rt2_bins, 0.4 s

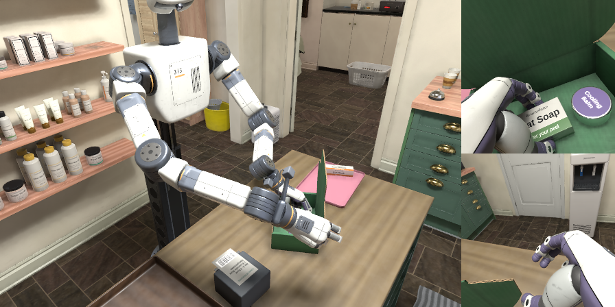R 774 -140 188, -1 71 -71, 100 2 0, 46, tips 14 16 124, 24 78 125, 6 77 125, -10 40 66, -22 39 59. L 609 12 22, 24 -19 -95, -80 -59 -8, 47, tips 15 -15 124, 24 -77 125, 7 -77 125, -10 -42 56, -22 -41 51. Base. Camera 1027 -797 820, -57 65 -50, 76 64 -4

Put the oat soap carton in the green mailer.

0 128 128 128 128 128 128 132 128 128 128 128 128 128 128 128 128 128 128 128 128 128 128 128 128 127 128 128 128 101 127 143 129 128 118 128 128 118 129 128 128 128 128 128 128 128 128 128
